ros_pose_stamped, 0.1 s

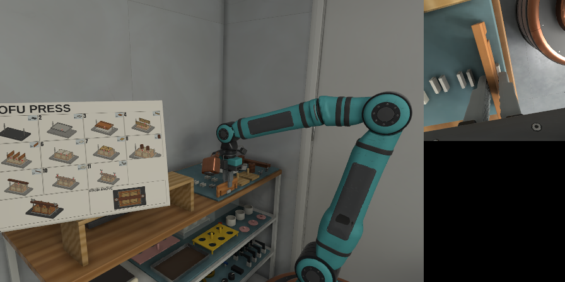R 444 94 50, 0 0 -100, -99 -15 0, 13. Base. Camera -340 890 489, 73 -65 -22, -66 -75 1
pose: {position: {x: 0.4444, y: 0.0943, z: 0.0502}, orientation: {x: -0.758, y: 0.653, z: -0.001, w: 0.002}}
gripper: {position: 0.0126}
base: {forward: 0.0000, left: 0.0000, turn_left: 0.000}

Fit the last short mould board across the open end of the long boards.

gripper: {position: 0.0000}
base: {forward: -0.0001, left: 0.0000, turn_left: 0.000}
